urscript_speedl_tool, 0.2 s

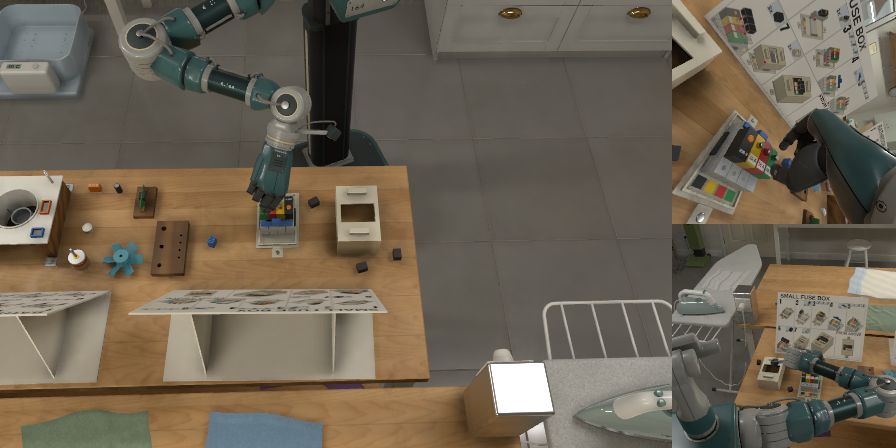R -124 1079 661, -37 93 -6, 0 -6 -100, 12, tips 15 27 124, 15 65 126, 6 44 68, -10 41 61, -22 41 55. Base. Camera 1172, 2 87 49, 100 -2 0

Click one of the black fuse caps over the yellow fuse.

speedl(in_tool([0.058, -0.037, -0.080, 0.33, 0.25, 0.81]), a=5)
rq_move(174)
set_thumb([0.000, -0.019, 0.001])
set_index([-0.001, 0.028, 0.000])
set_middle([0.000, 0.003, 0.010])
set_ring([0.000, 0.003, 0.009])
set_little([-0.001, -0.007, 0.004])
set_base([0.000, 0.000, 0.00])
